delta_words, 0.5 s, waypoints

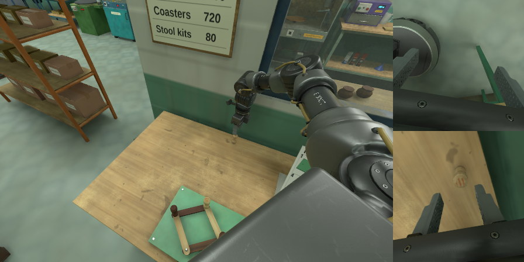R 218 649 629, 0 100 0, 60 0 80, 47. L -531 603 -78, 0 100 0, -63 0 78, 110. Base. Camera 766, 0 72 69, 100 0 0

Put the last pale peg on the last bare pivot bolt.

R down 62 away 4 tipaway 1 ccw 5 L left 1 B500500500
